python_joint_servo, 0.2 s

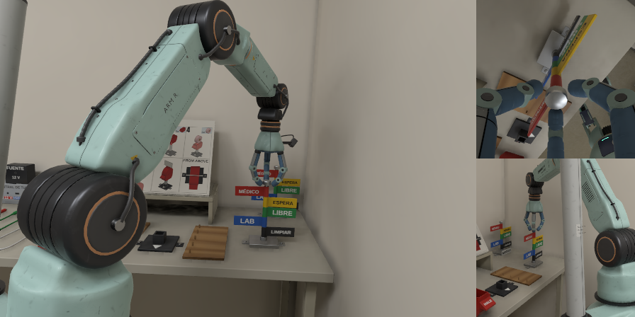R joints -4 25 78 0 68 152, 540 38 202, 0 1 -100, -85 -53 0, 32, tips 0 -24 147, 21 12 146, -21 12 147. Torso joints 221. Base. Camera -239 -379 407, 82 55 -16, 56 -83 4
arm.servo_j([-0.068, 0.433, 1.356, -0.006, 1.185, 2.649])
arm.gripper.move(0.032)
arm.move_thumb(0.000, -0.024, 0.147)
arm.move_index(0.021, 0.012, 0.146)
arm.move_middle(-0.021, 0.012, 0.147)
torso.move(0.221)
base.move(0.000, 0.000, 0.000)

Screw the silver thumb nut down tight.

arm.servo_j([-0.066, 0.429, 1.361, -0.002, 1.178, 2.219])
arm.gripper.move(0.033)
arm.move_thumb(0.000, -0.025, 0.147)
arm.move_middle(-0.020, 0.012, 0.147)
